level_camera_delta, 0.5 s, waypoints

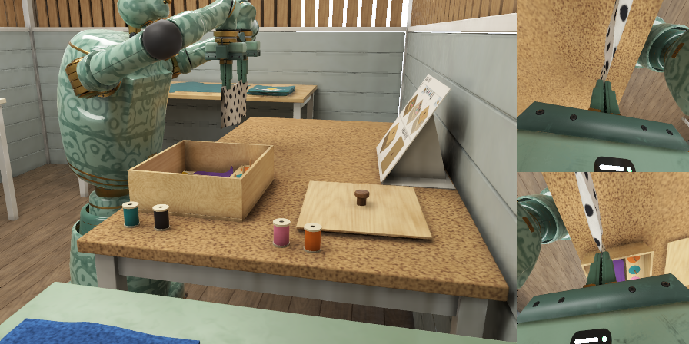R -93 152 1391, 0 100 -2, 97 -1 -23, 2. L -52 150 1562, 1 100 0, -97 0 23, 2. Base. Camera 1202, 0 29 96, 100 0 0

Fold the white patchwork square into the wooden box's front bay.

R500500500500500500499 L501500500500500500499 B477371503
